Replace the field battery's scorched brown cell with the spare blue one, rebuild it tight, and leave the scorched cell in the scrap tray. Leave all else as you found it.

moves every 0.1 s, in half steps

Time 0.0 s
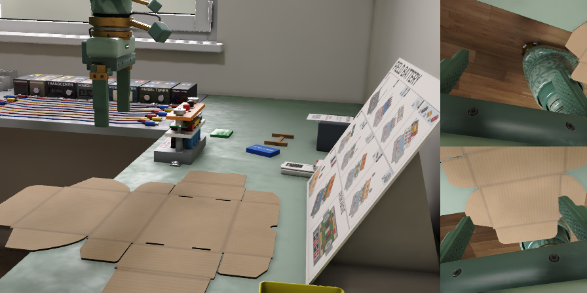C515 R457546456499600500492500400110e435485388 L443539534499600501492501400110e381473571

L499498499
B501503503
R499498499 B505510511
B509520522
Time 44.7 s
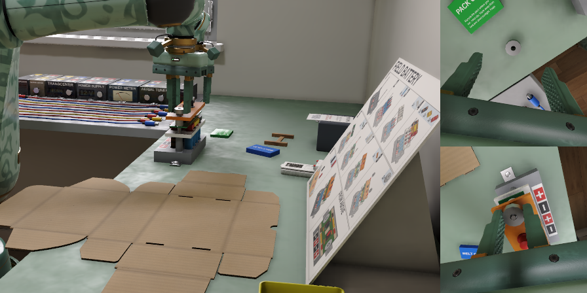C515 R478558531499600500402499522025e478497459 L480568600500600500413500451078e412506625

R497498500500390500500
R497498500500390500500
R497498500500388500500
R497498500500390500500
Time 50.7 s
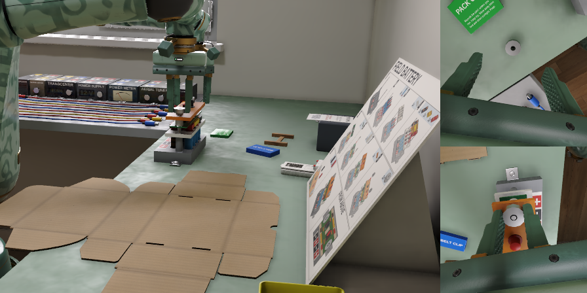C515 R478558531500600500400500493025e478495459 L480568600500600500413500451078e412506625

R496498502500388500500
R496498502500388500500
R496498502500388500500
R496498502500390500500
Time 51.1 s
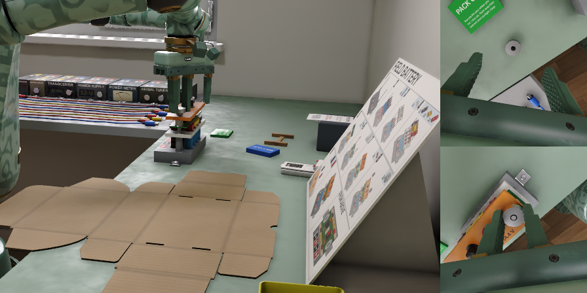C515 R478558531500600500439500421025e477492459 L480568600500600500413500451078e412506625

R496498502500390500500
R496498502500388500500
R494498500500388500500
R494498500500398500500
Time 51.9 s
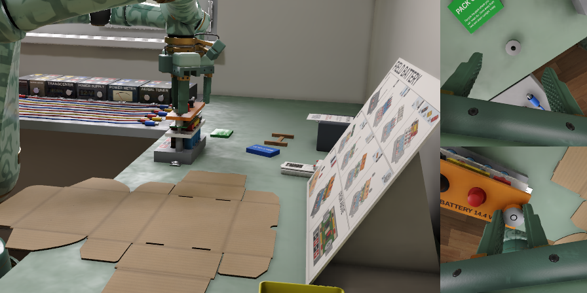C515 R478558531500600500545501410025e476488460 L480568600500600500413500451078e412506625

R496498499500540500519e503512500
R496498499500580500500
R496498499500600500500
R499500499500606500500
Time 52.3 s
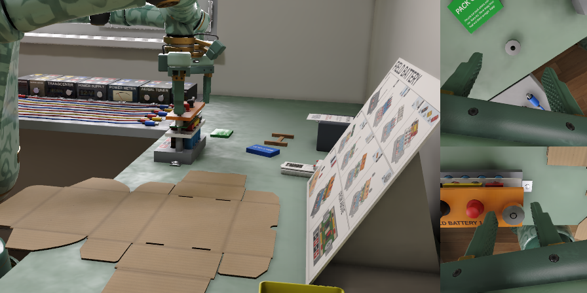C515 R477558531500600500508500400044e476490460 L480568600500600500413500451078e412506625

R500500500500610500500
R500500500500610500500
R499500499500610500500 L499498499
R500498500500610500500
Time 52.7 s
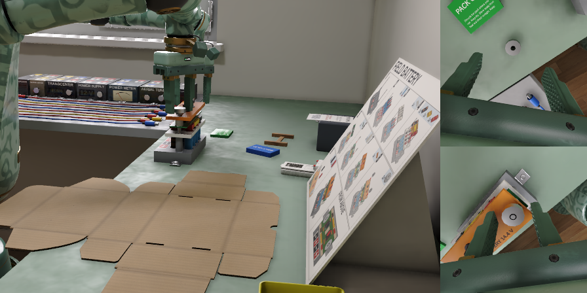C515 R478558531500600500432500427044e477493459 L480568600500600500413500451078e412506625

R497498500500608500500
R499500499501608499500
R499500499501610499500
R500498500500610500500
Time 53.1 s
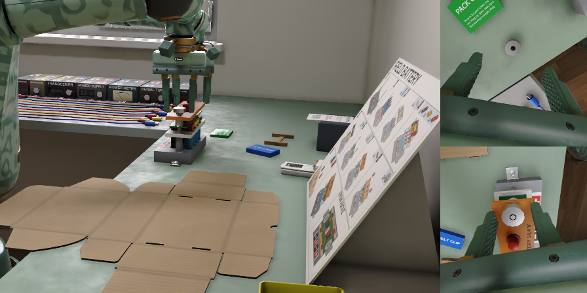C515 R478558531500600500401500511044e478496459 L480568600500600500413500451078e412506625

R500498500500610500500
R500498500500608500500
R499500499500608500500
R499500499500610500500e503526500
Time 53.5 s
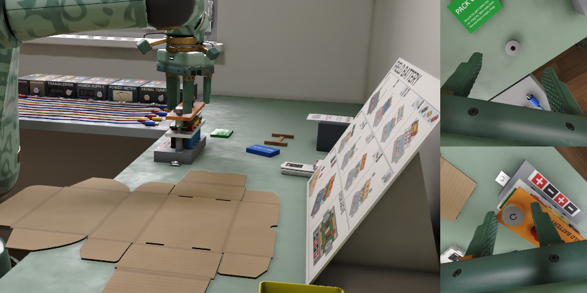C515 R478558531499600500440500580044e478500459 L480568600500600500413500451078e412506625

R499500499500610500500
R500500500500610500500
R497498500500608500500
R497498500500608500500
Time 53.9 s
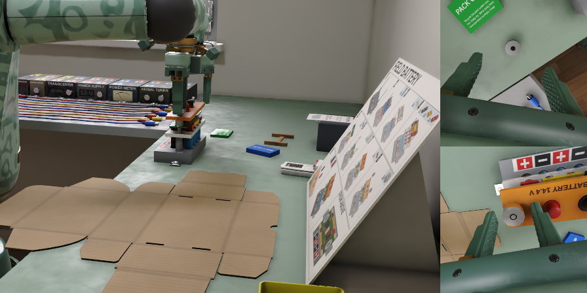C515 R478558531499600500519500598044e479505459 L480568600500600500413500451078e412506625

R500500500499610499500
R500500500499606499500
R499498499500588500500
R499500499500566500500
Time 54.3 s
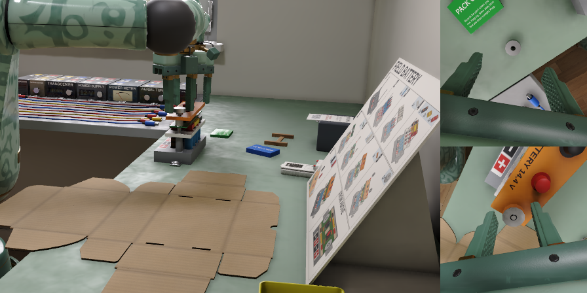C515 R478558531499600500581500558044e479509459 L480568600500600500413500451078e412506625

R499500499500536500500
hold
R499498499500502500500
R499498499500500500460
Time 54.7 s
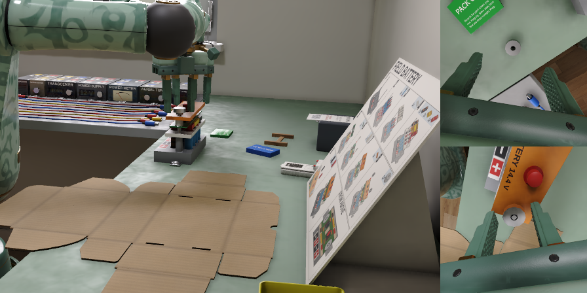C515 R478558531499600500590501544044e479510459 L480568600500600500413500451078e412506625

R500498500500500500460
R500500500500500500464
hold
R499500499500492500500
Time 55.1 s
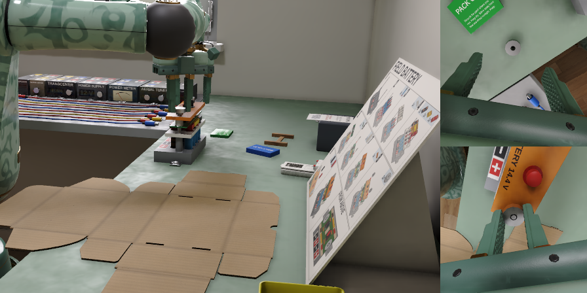C515 R478558531499600500590501544025e479510459 L480568600500600500413500451078e412506625

R499500499500452500500
R499500499500412500500
R499500499500394500500
R499500499500390500500e500482500
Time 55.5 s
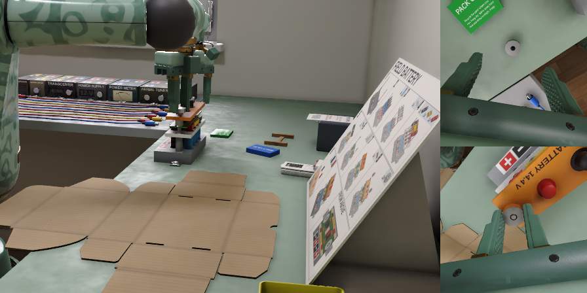C515 R478558531499600500554500584025e479507459 L480568600500600500413500451078e412506625

R499500499500390500500
R499500499500390500500
R497500500500390500500
R497500500500388500500
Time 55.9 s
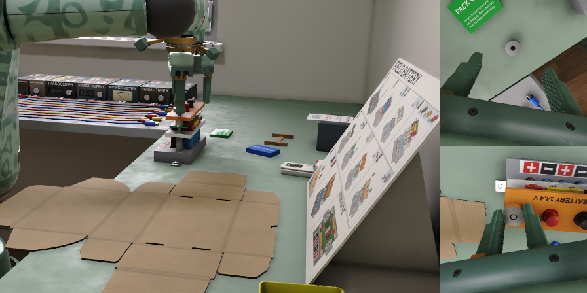C515 R478558531500600500474500597025e478502459 L480568600500600500413500451078e412506625

R497500500500388500500
R497500500500390500500
R497500500500390500500
R497500500500388500500
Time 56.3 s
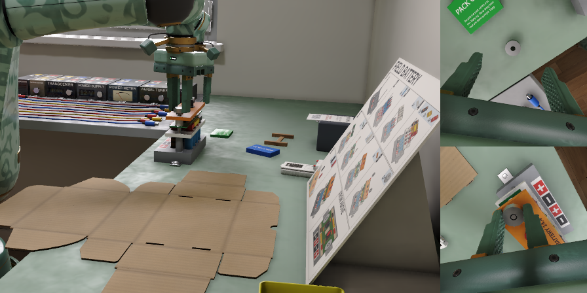C515 R478558531500600500416500554025e478497459 L480568600500600500413500451078e412506625

R497500500500388500500
R497500500500390500500
R497500500500390500500e499492501
R497500500500388500500
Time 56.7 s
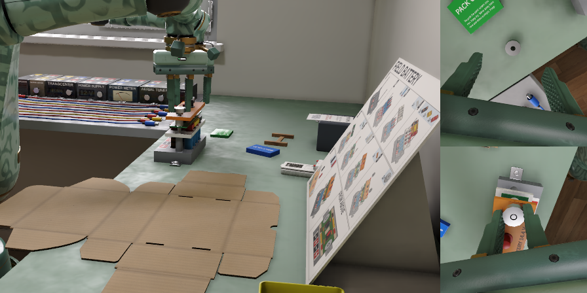C515 R478558531500600500407500464025e477494459 L480568600500600500413500451078e412506625

R497498500500388500500
R497498500500390500500
R497496500500390500500
R497496500500388500500
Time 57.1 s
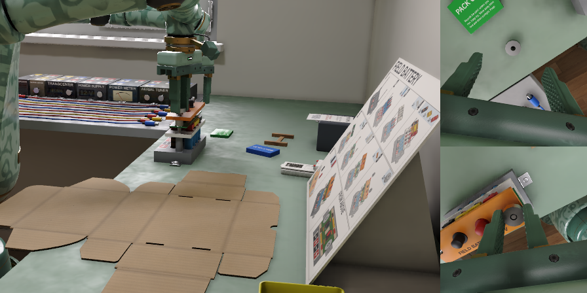C515 R478558531500600500454500411025e477491459 L480568600500600500413500451078e412506625

R497494500500388500500
R497494500499398499500
R497496500499436499500
hold
